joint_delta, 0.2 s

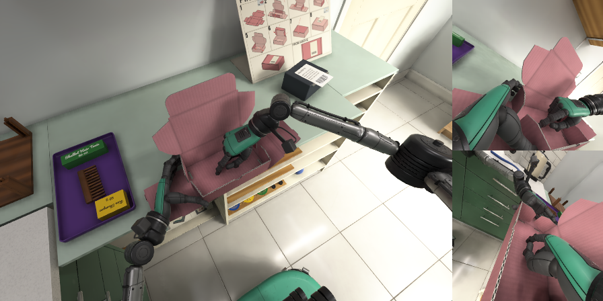R joints 73 37 -62 86 94 -67 -40, 548 -62 906, 1 7 -100, 20 98 8, 0, tips 33 78 94, 31 108 122, 6 40 64, -10 38 59, -22 37 54. L joints 23 37 -23 104 94 -28 27, 550 68 941, 7 -98 -19, -100 -5 -8, 96, tips 11 35 107, 20 -128 108, 4 -125 112, -12 -122 111, -29 -118 91. Torso joints 225. Base. Camera 271 109 1464, 50 -25 -83, -49 -87 -3

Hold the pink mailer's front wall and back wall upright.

R518459481429493463452500t500500500i495481505m500500500l500501501 L500509473511414561603500t506496503i500501501m500500499r500500500l499500500 B500500500
